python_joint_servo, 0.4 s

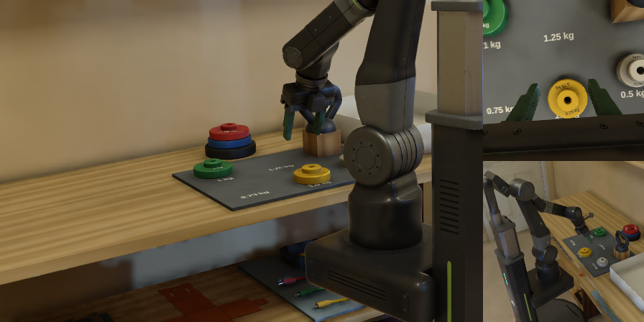R joints -7 -3 127 -12 36 -151, 352 -57 877, 36 -8 -93, -23 -97 0, 66. Torso joints 310. Camera -949 1133 1296, 76 -59 -26, -63 -78 -7
arm.servo_j([-0.121, -0.051, 2.219, -0.216, 0.627, -2.636])
arm.gripper.move(0.066)
torso.move(0.310)

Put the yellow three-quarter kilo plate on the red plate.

arm.servo_j([-0.166, -0.150, 2.290, -0.214, 0.667, -2.615])
